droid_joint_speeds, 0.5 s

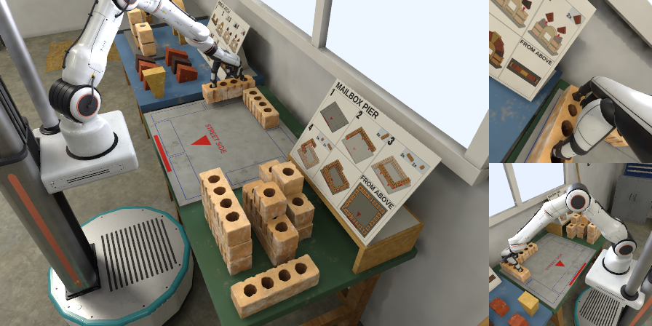R joints -32 39 94 -60 28 71, 687 326 107, 0 0 -100, 100 -1 0, 81, tips 21 -2 176, 22 136 179, 9 64 89, -15 60 80, -31 59 72. Torso joints 498. Base. Camera 167 -1084 961, 29 68 -67, 92 -40 -1

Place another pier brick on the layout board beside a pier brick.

[0.00, 0.11, -0.01, -0.17, -0.06, 0.22, 0.52, 0.000, 0.000, 0.000, 0.000, 0.000, 0.000, 0.000, 0.000, 0.000, 0.000, 0.000, 0.000, 0.000, 0.000, 0.000, 0.000, 0.000, 0.000, 0.000]
